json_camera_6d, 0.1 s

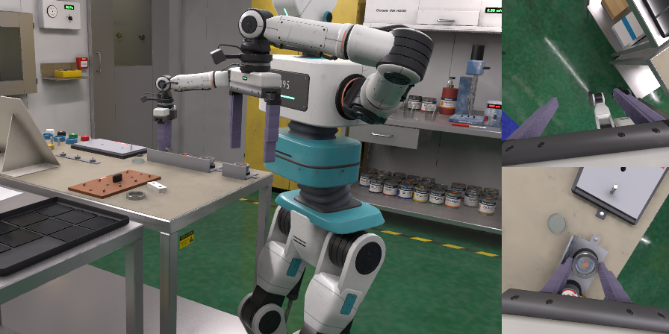R -346 -77 2043, -4 96 27, 20 -25 95, 59. L 1 -39 1092, -5 97 25, -53 -24 82, 128. Base. Camera 512, 5 -97 -25
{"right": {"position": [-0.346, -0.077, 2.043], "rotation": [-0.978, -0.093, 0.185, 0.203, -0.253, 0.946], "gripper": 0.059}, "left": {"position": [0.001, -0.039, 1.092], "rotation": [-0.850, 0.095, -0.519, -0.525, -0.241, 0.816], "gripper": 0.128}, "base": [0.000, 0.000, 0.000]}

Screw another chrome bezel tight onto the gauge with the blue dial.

{"right": {"position": [-0.346, -0.073, 2.044], "rotation": [-0.978, -0.101, 0.183, 0.203, -0.250, 0.947], "gripper": 0.049}, "left": {"position": [0.001, -0.038, 1.092], "rotation": [-0.850, 0.095, -0.519, -0.525, -0.241, 0.816], "gripper": 0.128}, "base": [0.000, 0.000, 0.000]}
